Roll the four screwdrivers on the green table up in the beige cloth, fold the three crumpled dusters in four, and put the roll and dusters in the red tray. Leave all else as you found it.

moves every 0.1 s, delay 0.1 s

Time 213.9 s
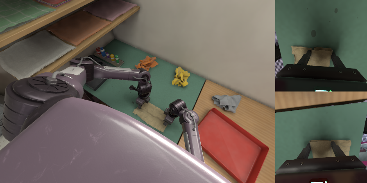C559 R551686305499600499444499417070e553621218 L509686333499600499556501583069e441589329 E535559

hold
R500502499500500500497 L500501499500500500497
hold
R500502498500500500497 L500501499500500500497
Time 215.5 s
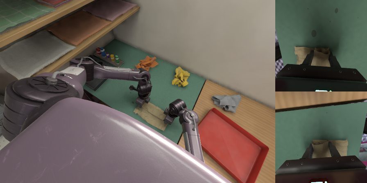C559 R551686305499600499444499417050e553621219 L509686333499600499556501583049e441589329 E535559

hold
R501502499501500500497 L501501501500500500497
hold
R501502499500500500497 L500501500501500500497
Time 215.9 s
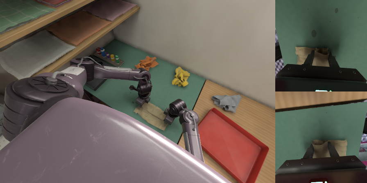C559 R551686305499600499444498417045e553621219 L509686333499600498556502583044e441589329 E535559

hold
R502502500501500499497 L500501500500500500497
hold
R501502500500500500497 L500501500501500500497
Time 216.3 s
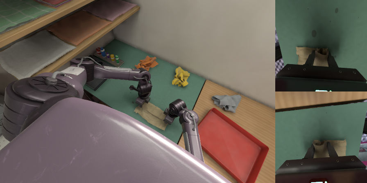C559 R551686305499600499444498417040e553621219 L509686333499600498556502583038e441589329 E535559

hold
R502502500501500500497
hold
hold
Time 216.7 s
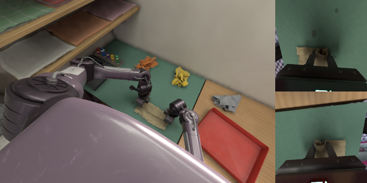C559 R551686305499600498444498417035e553621219 L509686333498600499556502583036e441589329 E535559

hold
R501502499501500499497 L500501500500500499497
hold
R502502500500500500497 L500501500501500500500
R502502500500500500500
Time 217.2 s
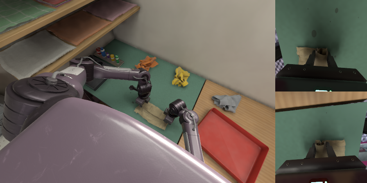C559 R551686305499600499444498417033e553621219 L509686333499600498556502583036e441589329 E535559

R502502500501500499497
L501501501501500500497
R501502500501500500497
L501501501500500499497
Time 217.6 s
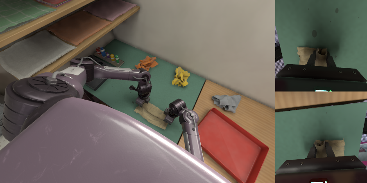C559 R551686305499600498444498417028e553621219 L509686333499600498556502583031e441589329 E535559

R502502500501500500497
L501501501501499500497
R501503499500500499497
L501501501501500500497
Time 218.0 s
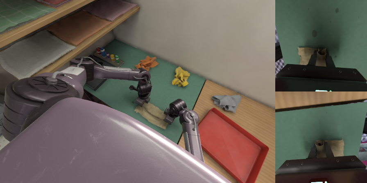C559 R551686305499600499444498417024e553621219 L509686333499600498556502583026e441589329 E535559

R502503500501500500497
R502502500501500500500 L501501502501500499497
R502503500501500500497
L501501501501500500497
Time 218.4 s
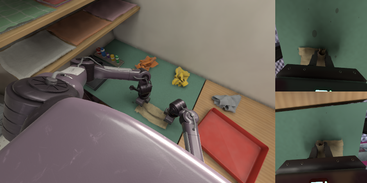C559 R551686305499600498444498417020e553621219 L509686333499600498556502583022e441589329 E535559

R502503500500500499497
L501501501501500499497
R502503500501500500497
L501501501500499500497
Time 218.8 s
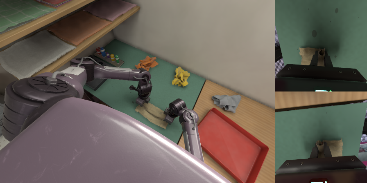C559 R551686305499600498444498417016e553621220 L509686333499600499557502582017e441589329 E535559

R502503500501500499497
L501501501501500500497
R502503500501500500497
L501501501501500499497
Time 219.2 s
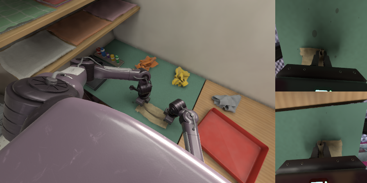C559 R551686305499600498444498417013e554621219 L509686333498600498556502583013e442590329 E535559

hold
L501502501500500500497
hold
hold
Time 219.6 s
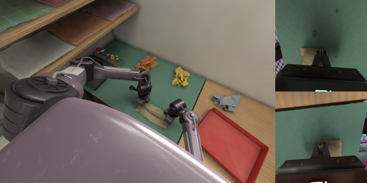C559 R551686305499600499444498417010e553621219 L509686333499600498556502583009e441590329 E535559

hold
hold
R502503500500500499497 L501502501501500499497
L501502501501500499505
L500502501500500500505
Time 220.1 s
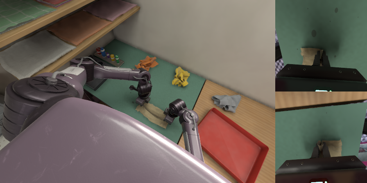C559 R551686305499600498444498417010e553621219 L509686333499600499557502582006e441589329 E535559

R502503500501501500500
hold
R502503500501500500497
hold
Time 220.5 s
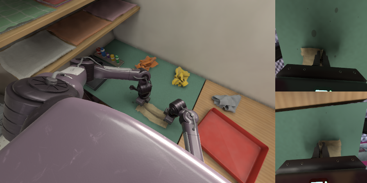C559 R551686305499600499444498417004e553621219 L509686333499600498557502582006e441589329 E535559

hold
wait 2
R502503500500500499505e500500496
Re498501494
hold
